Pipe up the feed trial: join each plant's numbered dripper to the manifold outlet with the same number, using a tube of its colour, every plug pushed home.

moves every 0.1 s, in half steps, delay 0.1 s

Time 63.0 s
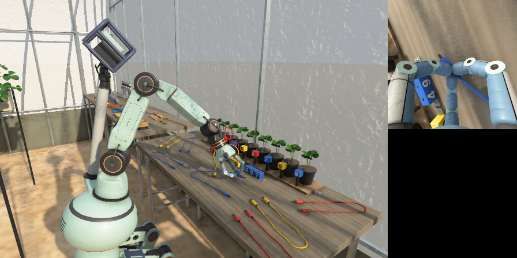C517 R553629491549582470430558542004t500490630i509504633m490505633e451528509

R518478502523520508500i487494490m513494491
R524478504533530513500t500506497i486494489m514494490
R528478504540536517500t500506497
R531478505544538516500t500507496i485493488m515494489
R531478507546538516500i484493487m516493488
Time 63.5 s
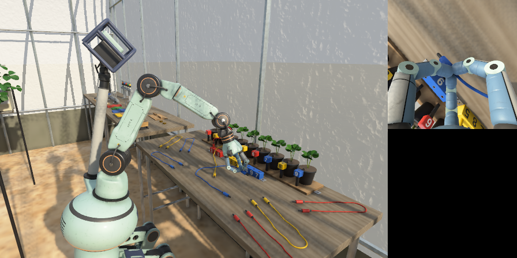C517 R557624492536592482438538568002t500492630i508503633m491503633e456530507

R531478507546538516500t500508495i483492486m516493487
R531480505544538518500m517492486
R530482503544540518500t500509494i481491484m518492485
R530484503546540516500m518491484
R528484504546538516500t500510493i480491482m519491483
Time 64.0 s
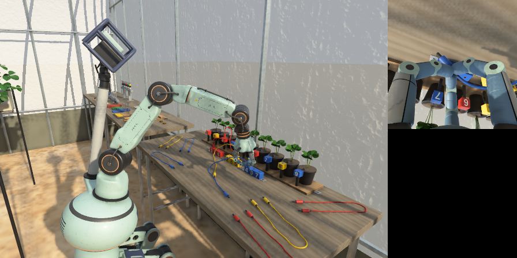C517 R565618494519597513466494594001t500493630i508503633m491503633e470538500

R528486504546538516500
R529488506546540516500t500511493i479490481m520490482
R529490508546540516500t500511492i478490480m521490481
R531494507546538516500
R531502507544538516500t500512491i477489478m522489479
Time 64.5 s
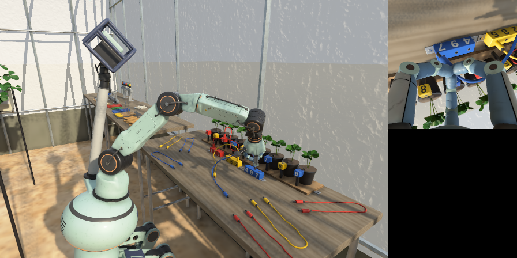C517 R573614497516587547505452588001t500493630i508503634m491503633e480547491

R527512510542536516500
R517522511529524510500t500513490i476488477m523489478
R509526507512510503500t500512491i477489478m522489479
R503516506t500510493i479490482m520491482
Ri479490481
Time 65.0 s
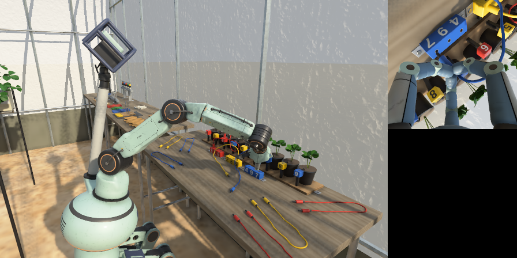C517 R579617500522572566531431565001t500493630i508503634m491503634e485553486

R500500500500500500500
hold
hold
hold
hold
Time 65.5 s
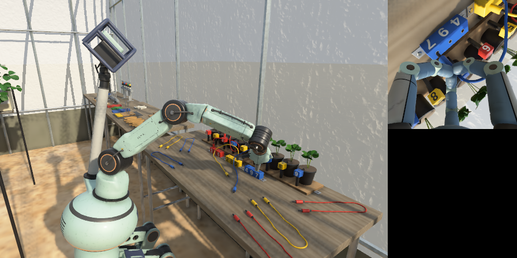C517 R579618500522572566532431565001t500493630i508503634m491503634e485554486

hold
hold
hold
hold
hold
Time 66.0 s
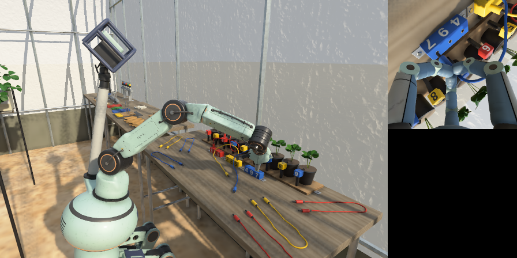C517 R579618500522572566532431565001t500493630i508503634m491503634e485554486

R498504502505500494500
R498506502509500487500
R498508500509500487500
R500508502509500487500
R502508504507500491500
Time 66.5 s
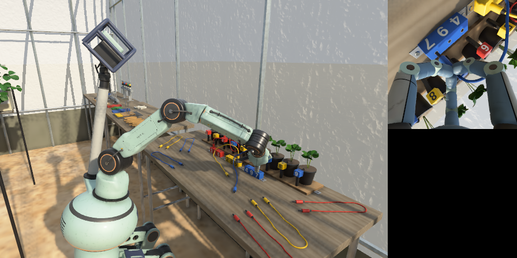C517 R579619500527567569527426562001t500493630i508503634m491503634e484552486

R504506504
R506506503
R506504503
R506504503
R506506503
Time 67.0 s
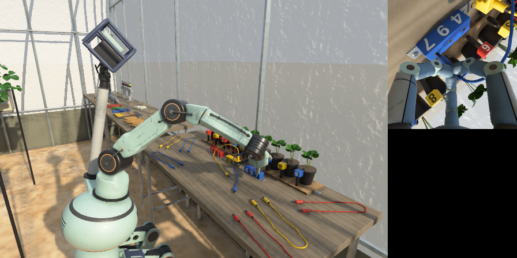C517 R580620501529564571524423559001t500493630i508503634m491503634e485553485

R502506502
R500508500t500512491i477488478m522489479
R498510500t500514489i475487475m524488476
R498510500t500515488i473486472m526487473
hold
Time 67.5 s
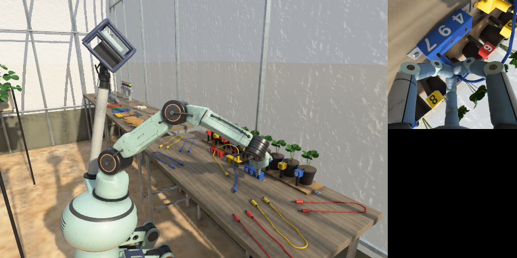C517 R581621502529564571524423559000t500494630i508503634m491503634e485554485

hold
Rt500515488
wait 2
R500512500
R500518502
R500520502
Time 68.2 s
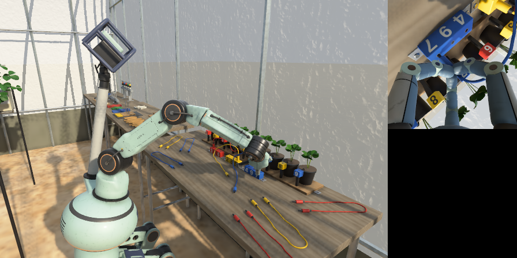C517 R581622501530564571523423559000t500495630i508504634m491504634e485554485

R500522502
R502528502
R502532502m527485472
R502532502
R500534502t500514488
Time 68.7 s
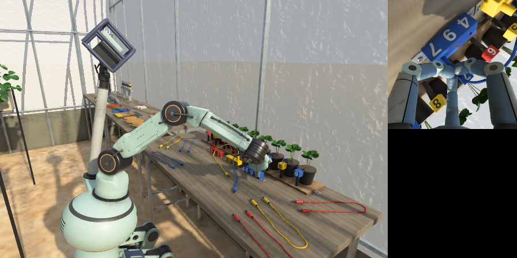C517 R580624501530563571523422559000t500496630i508505634m491505634e486555485

R502534504
R502532504
R502522504
R503512506
R503502506i472483471
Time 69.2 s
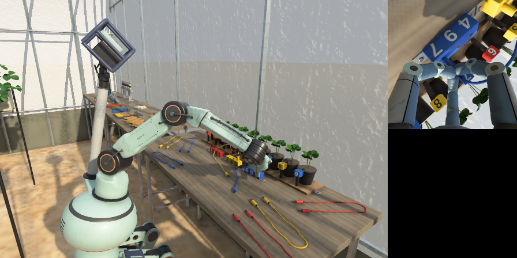C517 R580624501530563571523422559000t500497630i509506634m491506634e486555485

R502494504
R500494504
Rt500515487
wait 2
R500504502t500513488i475486473m525487474
R500506502t500503495i487493486m513494486
R500504502t500491501i502502496m498502496
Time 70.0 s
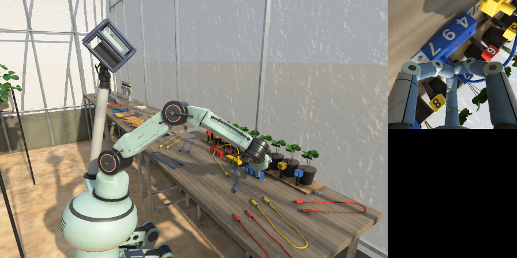C517 R581624501530564571524423559000t500495631i508504635m491504635e486554485

R500498500t500486502i508506498m492506498
R497484492498500500500i509507500m491507500
R491470485494500503500t500490503i508506501m492506501
R478466476481500508500t500497501i504502501m497502501
R465468469463498511500i501500500
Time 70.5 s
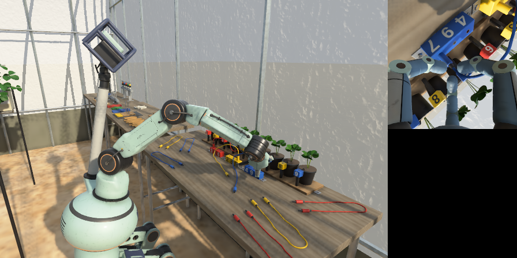C517 R580621500529565570524424561021t500481632i516509632m484509632e484553485

R462480473451496516500t500501500
R462494479447496519500
R463504485445496519500
R463510487443496519500
R463514489444496521500
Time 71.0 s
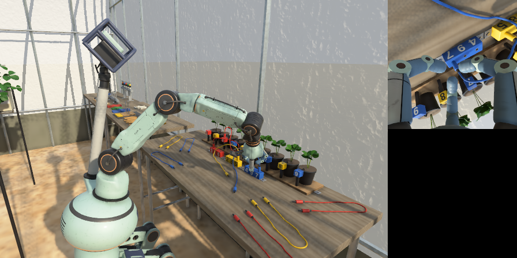C517 R569617492516592537531460586023t500481633i517509632m483510633e477544492

R465516491444496521500
R465518491443496519500
R463520491443496519500
R463522489443496519500
R465528487445496519500
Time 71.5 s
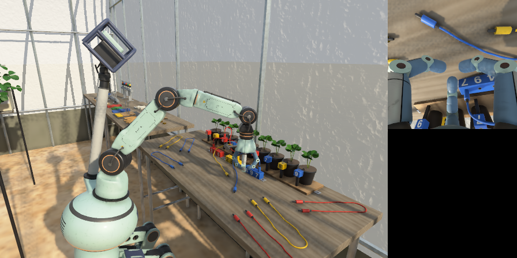C517 R559622488498599486530514594023t500481633i517509632m483510633e475543503

R464534483445496519500
R466538481451496516500
R476534482469498511500
R487526485486500505500
R493516491496500502500
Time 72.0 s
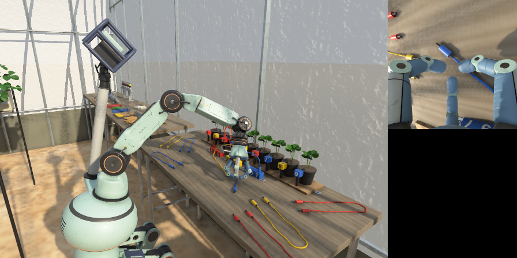C517 R550630482485583446523556580023t500481633i517509632m483510633e478547510

hold
hold
hold
R500502498
R499504494
R499506492500498500500
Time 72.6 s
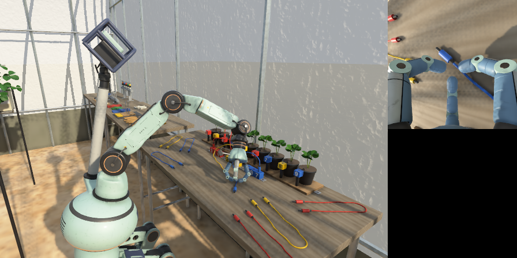C517 R549632481484582445522557579023t500481633i517509632m483510633e479547510

R497506490
R497506490
R499506492
R499508492500498500500
R497508490
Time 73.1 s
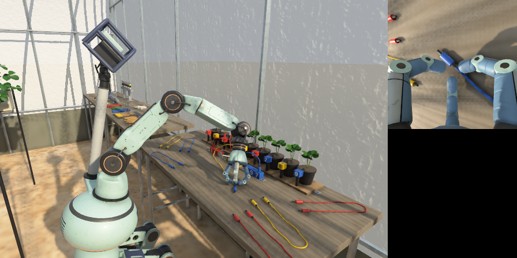C517 R548634478485582445521557579023t500481633i517509632m483510633e479547509

R497506490
R497506492500498500500
R499508494
R500510498
R500512500
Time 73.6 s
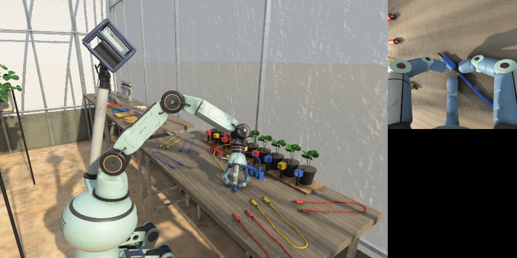C517 R548636476486582445520557580023t500481633i517509632m483510633e479547509

R500510500
R500500500
Ri499501500
hold
hold
Rm500501500
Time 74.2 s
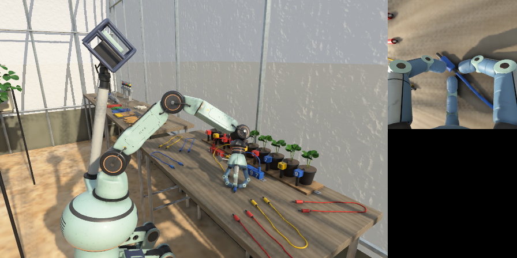C517 R548637476486582445520557580022t500481633i516510632m483509632e479547509

hold
Rt500505500i496497500m504498500
hold
R500502500t500505500m504498500
R500504500t500504500i496497500m505498500
Rt500504500i496498500m504498500
R500504500t500499500i496498500m504498500
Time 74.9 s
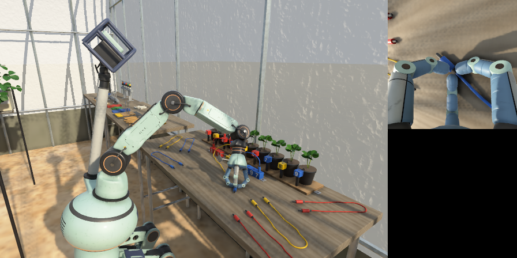C517 R548637476486582445520557579011t500486633i512507632m488507633e479547509

Ri496498500m504497500
Ri496498500m504498500
Rt500501499i499500499m501500499
R500494498t500504499i496498497m504498497
R500486498t500506497i494497495m506497495
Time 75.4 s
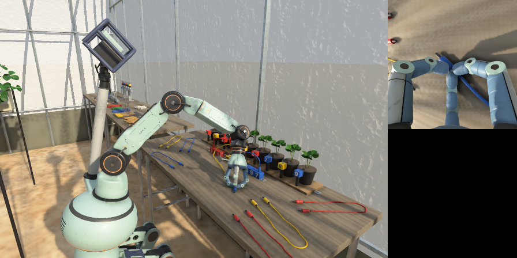C517 R548637476486582445520557580007t500486632i509505633m491504633e479547509

R500476500i493497495m507497495
R500472500t500504498i492496495m508497495
R500472500t500504498i492496494m509496494
R500474500498500500500i491496493
R500482500i491496494m509497494
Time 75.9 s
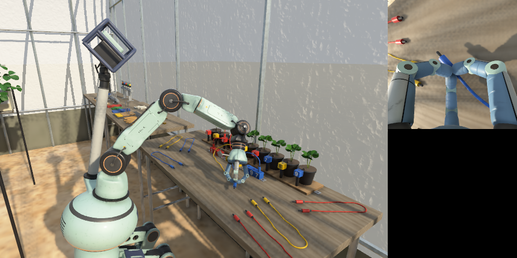C517 R548631476486582445520557579002t500491629i509503633m491503632e477545509

Rt500502500
hold
Rm510497494
R500498502t500504498i488496492m512496492
R506482505507506493500t500506496i486494489m514494489
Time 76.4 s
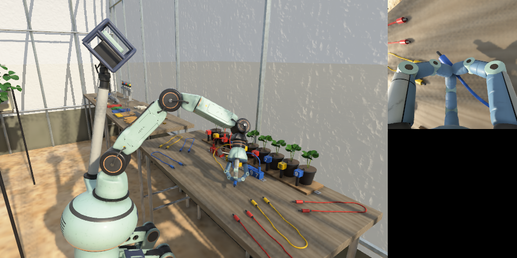C517 R548629476486582444520558579002t500492630i509503633m491502633e477545509

R515464513515512485500i485494488m515494488
R528448522524518474500t500507496i484493488m516494488
R539440531533526465500i484493487m517493487
R543442538539530461500t500508495i483492486m517493486
R546446540539530461500i482492485m518492485
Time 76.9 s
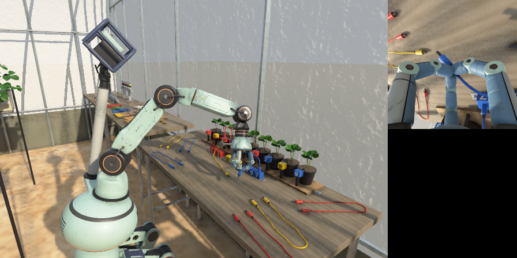C517 R555617482498593464544533583001t500493630i509503633m491502633e473541507

R548450542539530461500t500509494i481491484m519492484
R550454544541532458500
R552456546541532458500t500510493i480491482m520491482
R550458546539530459500
R552464548539530459500t500511492i479490481m521490481
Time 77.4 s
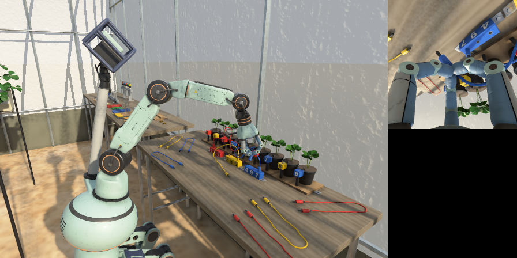C517 R570604495529596495570482569001t500493630i508503633m491502633e466536504

R552466550541530458500i478490480m522490480
R554474550541530458500
R555482552539530459500t500512491i477489478m523489478
R554504550535528463500
R550528544529522469500t500513490i476488477m524489477
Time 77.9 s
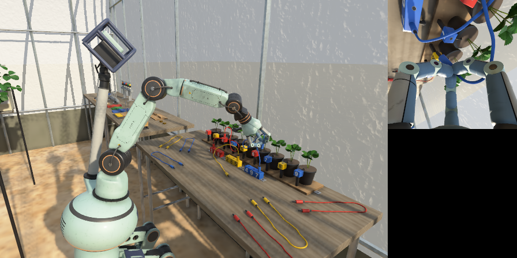C517 R586596509564576513569436533001t500493630i508503634m491502633e461532505

R536540527518514480500t500514490i476488476m525489476
R517536511505506492500t500514489i475488475m525488475
R506522503t500515489i474487474m526488474
R502508502t500515488i474487473m527487473
Rt500516487i473487472m527487472
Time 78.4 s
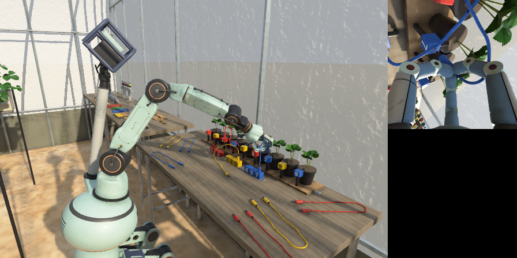C517 R593603514574566514563425520000t500493630i508503634m491502634e464535507

hold
R500502500
R498508502502500498500
R498514502501500494500
R502512500
R506508497
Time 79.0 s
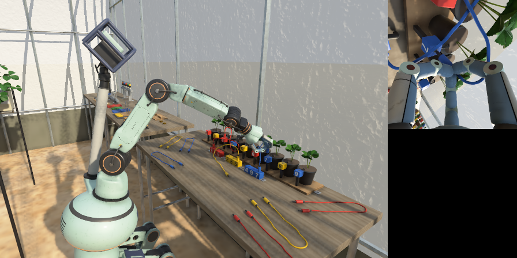C517 R593605514575564515561423519000t500493631i508503634m491502634e464535507

R508506497
R506504497
R506504497
R506506497
R504508498
